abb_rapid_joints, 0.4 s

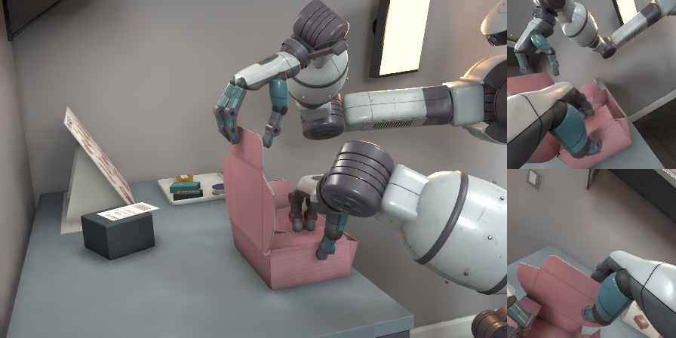R joints 121 13 -59 93 41 -97 55, 839 117 1109, 21 2 -98, 97 12 22, 45, tips 21 25 154, 30 91 154, 6 91 154. L joints 85 49 -28 91 114 -80 -53, 757 241 938, 6 -42 -91, -11 90 -42, 53, tips 22 -24 153, 29 -96 155, 6 -99 155. Torso joints 289. Base. Camera 1026 1145 1283, -18 -96 -22, -98 19 -5
T_ROB_R: MoveAbsJ [121.5,13.0,-59.0,93.1,40.7,-96.7,55.2], vmax, fine, tool0;
T_ROB_R: g_MoveTo 45.1;
T_ROB_R: Set_thumb [21.3,25.4,153.5];
T_ROB_R: Set_index [29.7,90.8,154.4];
T_ROB_R: Set_middle [6.0,91.0,154.4];
T_ROB_L: MoveAbsJ [85.1,48.6,-28.0,91.2,113.5,-80.2,-53.1], vmax, fine, tool0;
T_ROB_L: g_MoveTo 52.8;
T_ROB_L: Set_thumb [21.7,-24.3,152.6];
T_ROB_L: Set_index [29.5,-95.6,154.5];
T_ROB_L: Set_middle [5.5,-99.2,154.8];
Set_torso [289.4];
Set_base [0.0,0.0,0.0];

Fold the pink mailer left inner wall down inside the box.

T_ROB_R: MoveAbsJ [121.4,14.0,-59.1,97.2,42.0,-99.6,57.4], vmax, fine, tool0;
T_ROB_R: g_MoveTo 45.6;
T_ROB_R: Set_thumb [21.4,25.1,153.8];
T_ROB_R: Set_index [29.6,91.0,155.0];
T_ROB_R: Set_middle [6.1,90.4,155.0];
T_ROB_L: MoveAbsJ [87.4,48.5,-31.5,90.7,109.0,-82.7,-51.8], vmax, fine, tool0;
T_ROB_L: g_MoveTo 38.2;
T_ROB_L: Set_thumb [21.7,-27.4,152.6];
T_ROB_L: Set_index [29.3,-87.3,153.3];
T_ROB_L: Set_middle [5.6,-91.1,153.8];
Set_base [-0.1,0.0,0.0];
